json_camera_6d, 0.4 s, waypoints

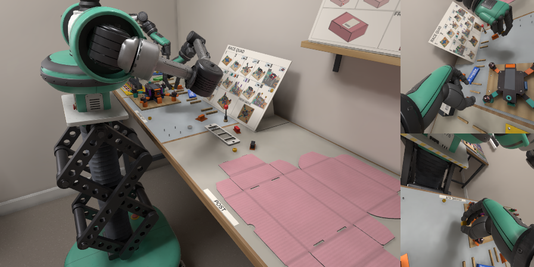R -124 -211 1184, -1 87 49, -100 -2 3, 6, tips 15 34 125, 25 56 125, 7 53 125, -11 43 56, -22 42 51. L -197 -384 1385, 1 88 47, -92 -17 34, 21, tips 15 -22 125, 15 -72 125, 6 -43 74, -10 -40 66, -22 -39 60. Base. Camera 494, -1 -88 -47
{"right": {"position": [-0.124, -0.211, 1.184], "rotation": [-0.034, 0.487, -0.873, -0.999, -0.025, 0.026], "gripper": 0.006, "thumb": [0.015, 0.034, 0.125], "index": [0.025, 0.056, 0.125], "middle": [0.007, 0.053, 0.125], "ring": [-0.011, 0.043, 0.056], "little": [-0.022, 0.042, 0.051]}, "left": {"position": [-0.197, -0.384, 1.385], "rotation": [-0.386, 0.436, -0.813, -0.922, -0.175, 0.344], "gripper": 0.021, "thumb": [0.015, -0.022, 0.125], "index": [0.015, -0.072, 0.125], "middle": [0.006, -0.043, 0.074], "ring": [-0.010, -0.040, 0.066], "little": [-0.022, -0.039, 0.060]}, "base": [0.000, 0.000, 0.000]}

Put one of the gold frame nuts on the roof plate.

{"right": {"position": [-0.125, -0.212, 1.186], "rotation": [-0.034, 0.483, -0.875, -0.999, -0.023, 0.027], "gripper": 0.000, "thumb": [0.016, 0.047, 0.121], "index": [0.023, 0.050, 0.124], "middle": [0.005, 0.047, 0.123], "ring": [-0.011, 0.043, 0.056], "little": [-0.022, 0.042, 0.051]}, "left": {"position": [-0.198, -0.384, 1.388], "rotation": [-0.386, 0.434, -0.814, -0.922, -0.172, 0.346], "gripper": 0.021, "thumb": [0.015, -0.021, 0.125], "index": [0.015, -0.072, 0.125], "middle": [0.006, -0.044, 0.074], "ring": [-0.010, -0.040, 0.066], "little": [-0.021, -0.039, 0.060]}, "base": [0.001, 0.083, -0.002]}
